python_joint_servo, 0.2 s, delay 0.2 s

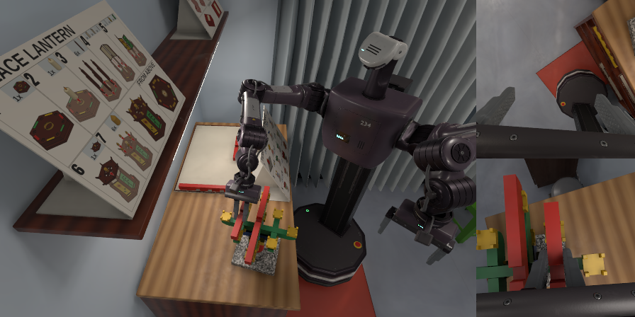R joints 108 29 -101 78 -68 7 -67, 639 -118 1050, 37 21 -91, 47 -88 -1, 19. L joints 159 37 -148 95 -83 48 124, 458 305 1178, 1 0 -100, 0 -100 0, 110. Torso joints 709. Base. Camera 978 246 1806, -49 -53 -69, -71 70 -3
right.servo_j([1.879, 0.507, -1.765, 1.360, -1.184, 0.114, -1.162])
right.gripper.move(0.019)
left.servo_j([2.767, 0.646, -2.581, 1.655, -1.447, 0.835, 2.160])
left.gripper.move(0.110)
torso.move(0.709)
base.move(0.000, 0.000, 0.000)

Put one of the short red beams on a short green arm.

right.servo_j([1.867, 0.509, -1.768, 1.364, -1.173, 0.105, -1.162])
right.gripper.move(0.000)
